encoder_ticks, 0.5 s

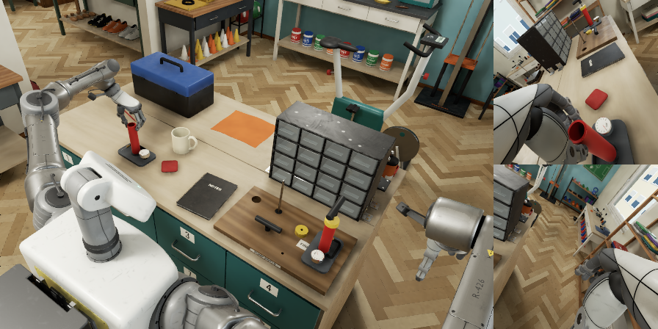R joints 51 125 -42 95 -72 65 -161, 463 -578 364, 0 0 -100, 93 -36 0, 104, tips 9 -10 133, 25 112 135, 7 113 135, -11 113 131. L joints 80 81 -83 57 140 -79 -79, 637 578 151, 2 0 -100, -39 92 0, 25, tips 15 -30 133, 25 -74 135, 6 -68 133, -11 -47 60. Torso joints 708. Base. Camera -200 -466 1026, 67 39 -64, 54 -84 6
2623,3471,1575,3127,1232,2792,213,104,9,-10,133,25,112,135,7,113,135,-11,113,131,2958,2969,1109,2700,3646,1155,1151,25,15,-30,133,25,-74,135,6,-68,133,-11,-47,60,708,0,0,2048

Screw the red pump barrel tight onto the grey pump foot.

2623,3471,1575,3127,1233,2793,213,104,9,-10,133,25,112,135,7,113,135,-11,113,131,2948,2926,1129,2631,3641,1070,1074,10,16,-64,119,23,-58,130,6,-58,129,-11,-47,60,707,0,0,2048
